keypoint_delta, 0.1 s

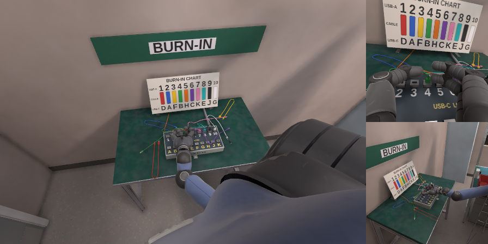R -5 844 639, -3 31 95, 100 -7 5, 16, tips 0 -20 159, 15 19 160, -15 18 160. Base. Head -35 50. Camera 953, 0 77 64, 100 0 0

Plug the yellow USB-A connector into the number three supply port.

R500485487487501500514499501t500493500i500507500m500507500 B500500500 E501500
